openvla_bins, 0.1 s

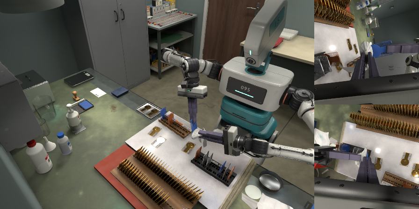R 171 72 1018, 9 94 33, -78 -14 61, 1. L 214 143 1035, -78 -12 61, -18 -90 -40, 10. Base. Camera 942, -3 -80 -60

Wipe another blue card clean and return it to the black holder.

128 128 128 128 128 128 0 132 126 132 128 128 128 0 128 128 128
